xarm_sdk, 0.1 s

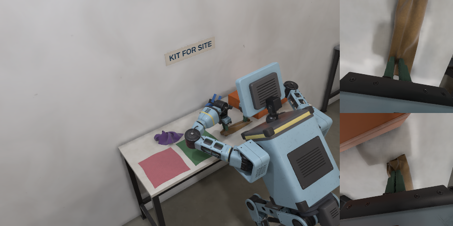R 478 -87 25, -1 12 -99, -100 2 1, 2. L 484 86 31, 0 -18 -98, -100 3 -1, 12. Base. Camera -668 1016 1213, 75 -34 -56, -49 -86 -13
right.set_servo_cartesian([478.4, -87.3, 25.1, 179.6, 6.8, -91.1])
right.set_gripper_position(12)
left.set_servo_cartesian([483.7, 86.1, 30.8, -179.6, -10.2, -91.9])
left.set_gripper_position(96)
base.move(0.0, 0.0, 0.0)

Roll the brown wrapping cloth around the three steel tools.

right.set_servo_cartesian([478.5, -87.1, 24.3, 179.5, 6.8, -91.1])
right.set_gripper_position(0)
left.set_servo_cartesian([483.7, 86.1, 27.8, -179.7, -10.1, -92.0])
left.set_gripper_position(50)
